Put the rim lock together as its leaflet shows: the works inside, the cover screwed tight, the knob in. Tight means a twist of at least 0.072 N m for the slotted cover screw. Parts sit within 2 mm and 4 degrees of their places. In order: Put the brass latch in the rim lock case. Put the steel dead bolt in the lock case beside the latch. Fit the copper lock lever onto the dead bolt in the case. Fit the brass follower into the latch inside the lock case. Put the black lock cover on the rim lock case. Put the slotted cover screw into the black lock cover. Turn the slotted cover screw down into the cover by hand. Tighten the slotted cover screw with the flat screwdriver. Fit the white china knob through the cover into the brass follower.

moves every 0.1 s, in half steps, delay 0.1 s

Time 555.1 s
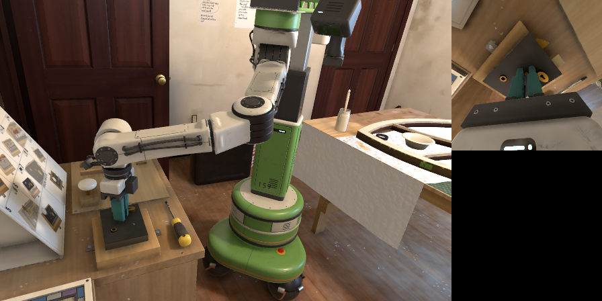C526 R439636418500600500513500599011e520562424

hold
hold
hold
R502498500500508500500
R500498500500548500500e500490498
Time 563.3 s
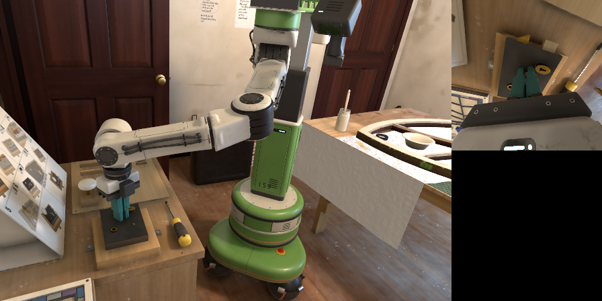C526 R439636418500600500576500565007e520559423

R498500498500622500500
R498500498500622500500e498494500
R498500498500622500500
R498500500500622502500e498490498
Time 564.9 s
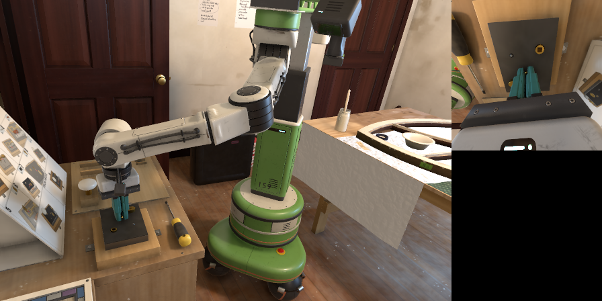C526 R439637418501600500406501467007e518555423

R500500502500624500500
R500500500500624500500e498498500
R500500500500596500500
R498500500500550500500
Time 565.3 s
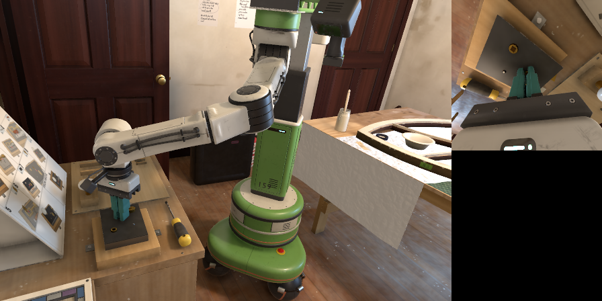C526 R439637418500600500414500550008e518554423

hold
hold
hold
R500500500500500502540
hold
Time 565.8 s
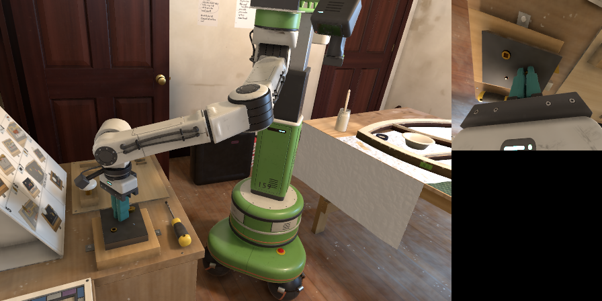C526 R439637418501600500421501561008e518555423

hold
hold
hold
hold
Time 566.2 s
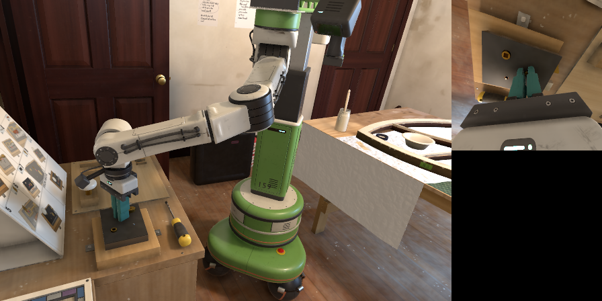C526 R439637418500600500421500561018e519555423

hold
hold
hold
R500498502
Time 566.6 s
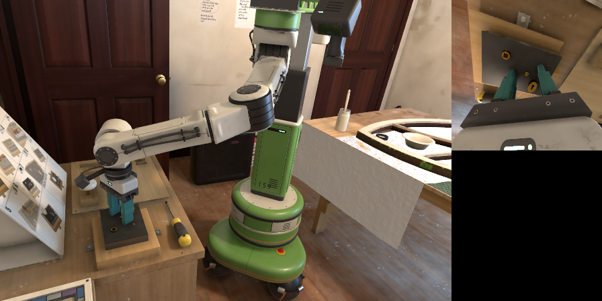C526 R439637418500600500421500561048e519555423

hold
R500494500
R506486500500478500500
R518472500500438500500e520484494
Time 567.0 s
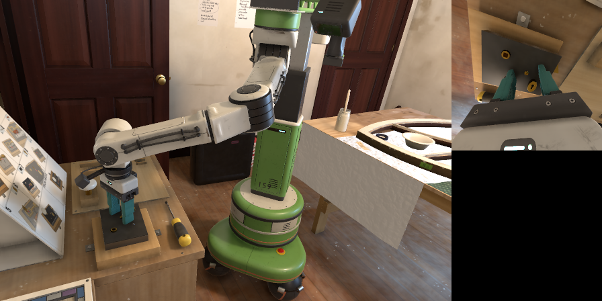C526 R439636418500600500420500560048e519554422

R530470498498408500500e532478492
R538476498494398500500e534474490
R538486500492398500500e532480492
R538492500490398498500e524488496
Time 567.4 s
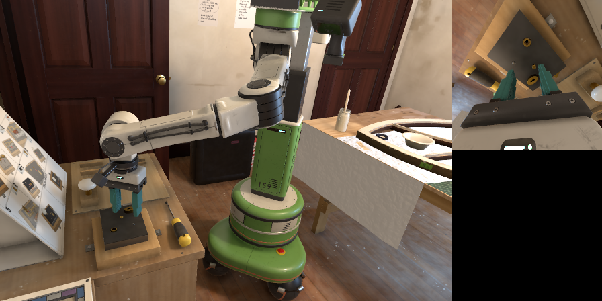C526 R446631418500600497400500500048e526550421

R536492498488398496500e512486498
R534498500488398492500e498490500
R534498500488398488500e488490500
R532498498488398484500e480494502
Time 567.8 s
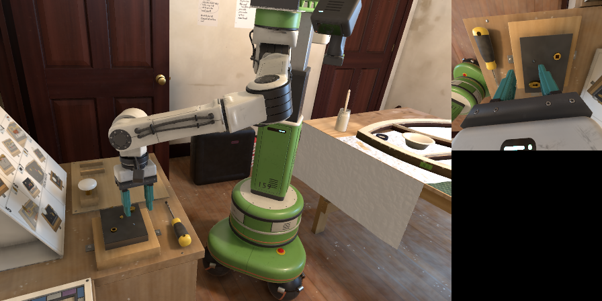C526 R453630417508599491426501433048e527547420

R532498498490398480500e472504504
R532498500492400478500e472506504
R532500500496402474500e474518506
R532500500500402470500e476524508
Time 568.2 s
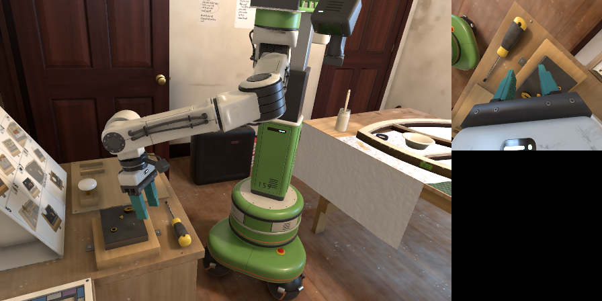C526 R460630417528596497489501401048e522549421

R532498500506402470500e482530508
R532504500512402470500e486536506
R532502500520404472500
R532502500526406474500
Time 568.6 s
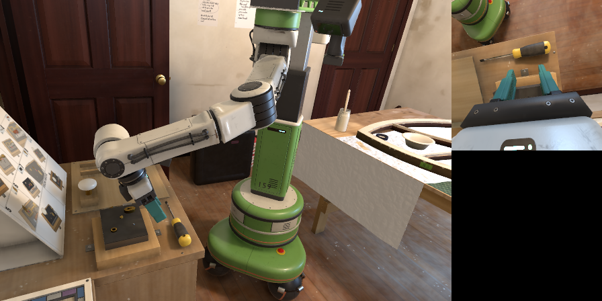C526 R467630417540587528557501418048e519556423

R534502500530406476500
R534504500536406480500
R534508500540406488500e566562509
R536512500542408494500
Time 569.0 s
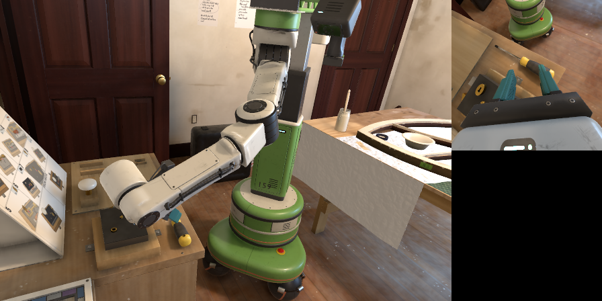C526 R472630416524573564594501465048e524566424

R532518500542412500500
R526526500542418508500
R518522500532438510500
R508512500516468506500
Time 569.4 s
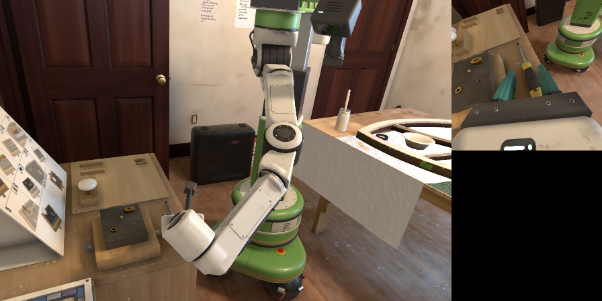C526 R480635416470546583594501534048e547585431

hold
hold
hold
hold
R502520500
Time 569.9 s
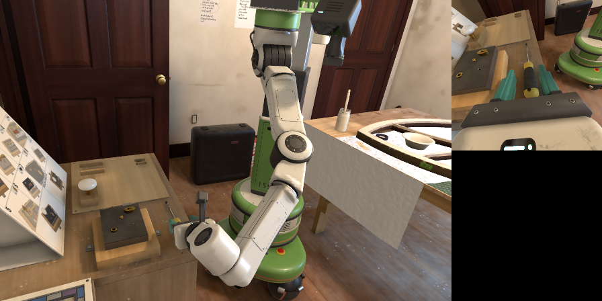C526 R480636416462542582591501542048e549586432

R504538500
R502542502
R502532500500500498500
R500524500
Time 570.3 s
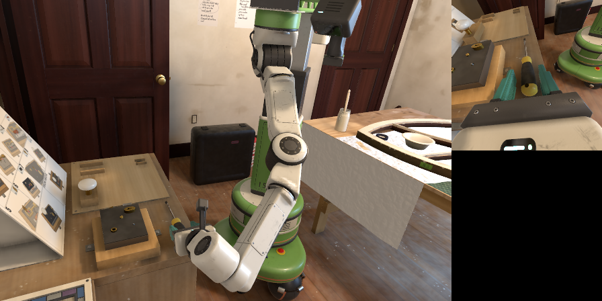C526 R480642416462542582591501541048e545589433

R500516500
R500508500
hold
hold
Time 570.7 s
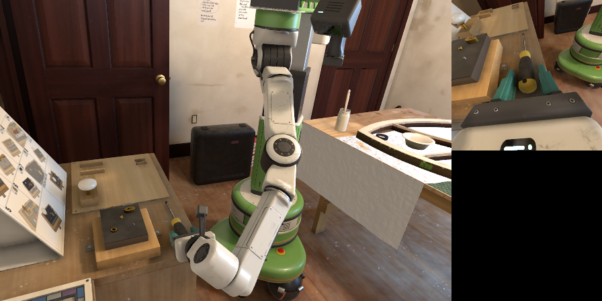C526 R481646416463542583591500541048e542590433

hold
R500500500500500500460
R500500500500500500460
R500498502500500500460
R500498502
R500500500500500500461
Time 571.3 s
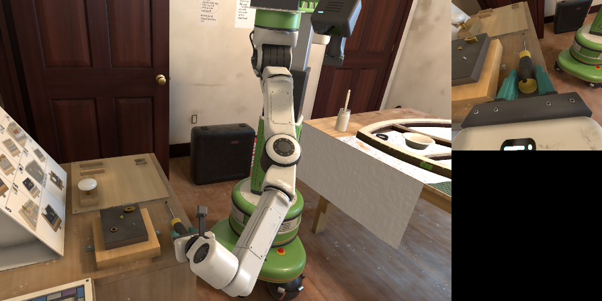C526 R481646416463542583591500541034e542590433

R500500500
hold
hold
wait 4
R500482500e516488494
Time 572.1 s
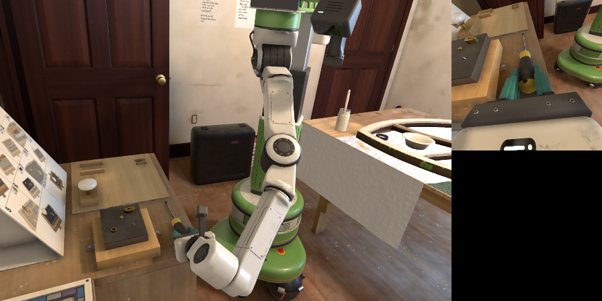C526 R481646416463542583591500541032e542590433

R498460498498502500500e526478488
R488434490488506496500e528458478
R474420482480510492500e512440468
R464418476474514488500e492430466
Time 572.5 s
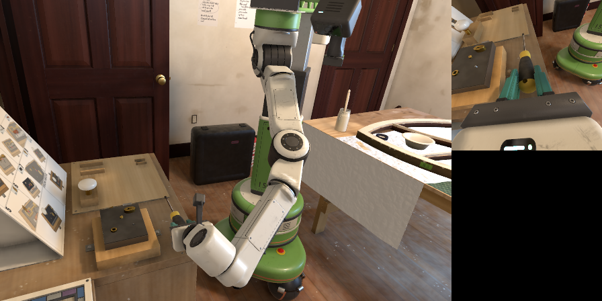C526 R478634414467550580593500538032e547581429

R462428474472514488500e476432466
R460436476472514490500e470434472
R460438478472514492500e468436476
R458442484472514492500e468438480
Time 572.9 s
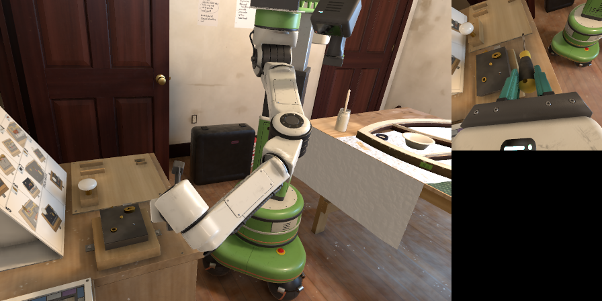C526 R470620409480568571596500527032e542567423

R460446486472514492500e466438482
R462448490472514494500
R462450494472514494500
R464452496472514494500
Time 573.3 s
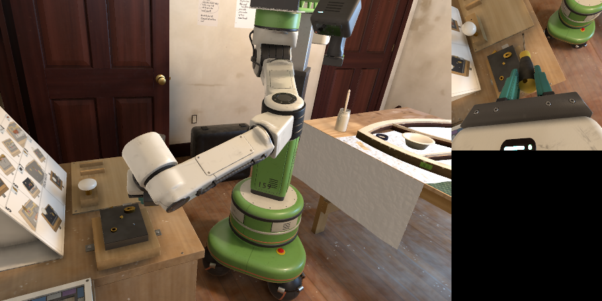C526 R461609407490582556598500518032e535555420

R464454500472514496500
R466458502470514496500
R466460504470514498500
R468460506470514498500
